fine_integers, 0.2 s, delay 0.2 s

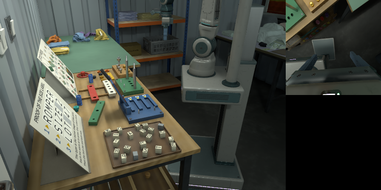R 284 -213 251, 0 0 -100, 0 -100 0, 110. Base. Camera 223 1252 569, 13 -88 -46, -99 -14 -1
28408,-21314,25134,-31415,-2,12,11000,0,0,0

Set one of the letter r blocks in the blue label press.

28391,-21305,25142,-31417,-7,0,11000,3142,341,2260
